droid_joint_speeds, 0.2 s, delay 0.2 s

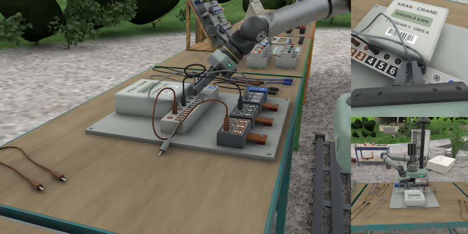R joints 87 80 81 132 71 -35 -151, 513 -83 871, 62 33 -71, 47 -88 0, 11. Torso joints 503. Base. Camera 205 916 1170, 33 -88 -35, -94 -35 -1

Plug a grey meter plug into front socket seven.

[0.04, -0.04, 0.02, 0.03, 0.05, 0.01, -0.02, 0.81, 0.000, 0.000, 0.000, 0.00]
